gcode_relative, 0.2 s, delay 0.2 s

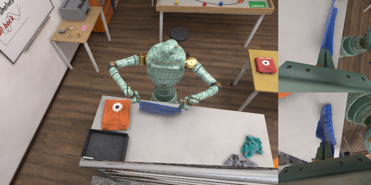R 450 -196 233, 0 49 -87, -100 -1 -1, 3. L 446 187 234, 0 -49 -87, -100 -1 1, 3. Base. Camera 1257 91 1766, -50 -18 -85, -19 98 -9

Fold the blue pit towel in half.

T1 G91 G1 X16.1 Y0.5 Z-11.8 A0.0 B0.0 C0.0 S0.5
T2 G91 G1 X16.3 Y-0.4 Z-11.6 A0.0 B0.0 C0.0 S5.6
